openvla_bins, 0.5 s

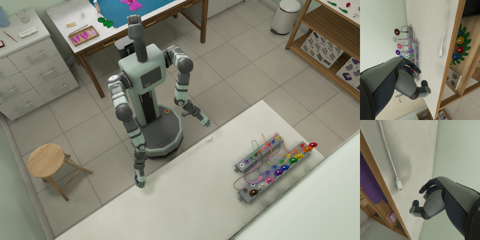R -261 392 1534, -50 72 48, 58 69 -43, 12, tips 14 22 91, 15 57 92, 5 37 63, -8 34 55. L 185 14 1675, 58 13 80, -45 -77 45, 13, tips 15 -22 91, 15 -57 92, 5 -37 62, -8 -34 55. Base. Camera 1570, -3 -50 -86

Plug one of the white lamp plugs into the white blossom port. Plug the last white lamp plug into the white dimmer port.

128 131 131 128 128 128 40 128 128 128 128 128 128 128 128 128 128 128 128 157 185 147 128 128 128 41 128 128 128 128 128 128 128 128 128 128 128 128 128 128 128
